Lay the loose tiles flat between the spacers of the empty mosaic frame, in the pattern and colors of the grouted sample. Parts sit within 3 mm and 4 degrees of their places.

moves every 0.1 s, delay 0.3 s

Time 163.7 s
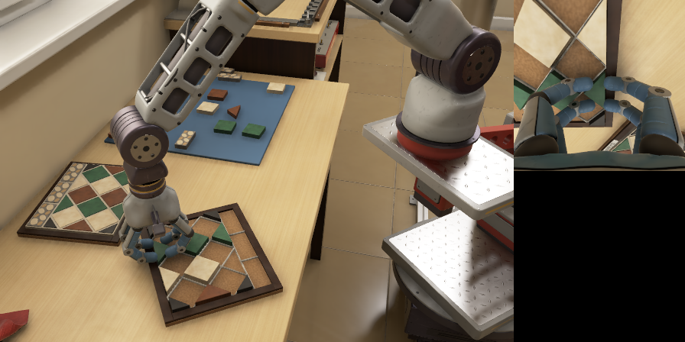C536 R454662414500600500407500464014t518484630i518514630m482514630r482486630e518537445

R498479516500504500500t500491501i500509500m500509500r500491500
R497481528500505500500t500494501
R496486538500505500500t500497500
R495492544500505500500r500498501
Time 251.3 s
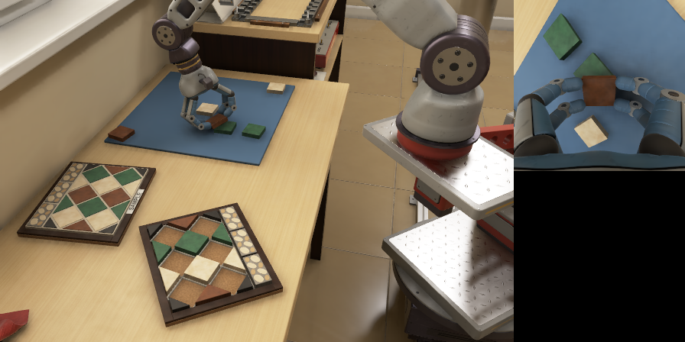C536 R473660528535593491420525446042t518471631i518529631m482529631r482471631e515535511

Rr500505499
Rt500505498r500506498
Ri500494499
R500499500
R500497500
R500494499
R500491499
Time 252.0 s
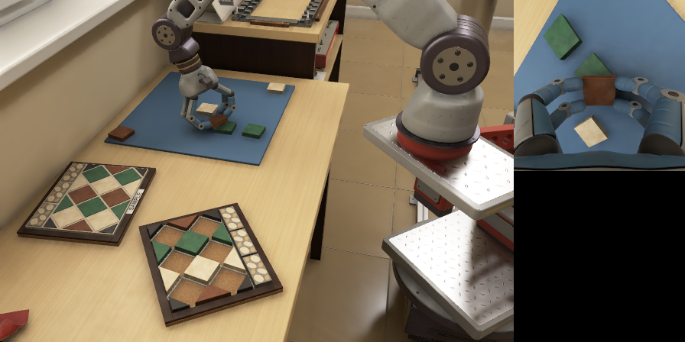C536 R473659528535593491420525446040t518472631i518528630m482528630r482472630e515535511

R500489497500498501500
R501486492498495502500
R501486485497490503500
R501489478495486503500
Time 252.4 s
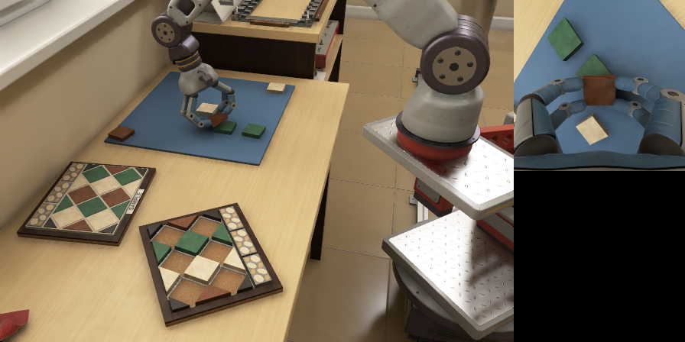C536 R473657528535593491420525446040t518472631i518528631m482528630r482472630e516534511

R502493472495483503500
R503496467495482504500
R503498463494481505500
R503499462494481505500
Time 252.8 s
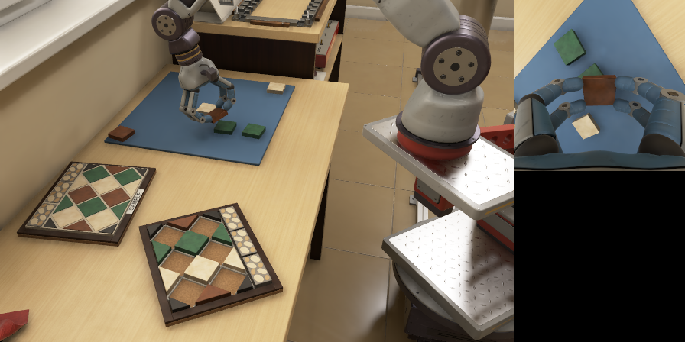C536 R473652522533594492427520434040t518472631i518528631m482528630r482472630e519528507

R503500462495481505500
R502500462495481505500
R502499462495481504500
R503499461496481504500
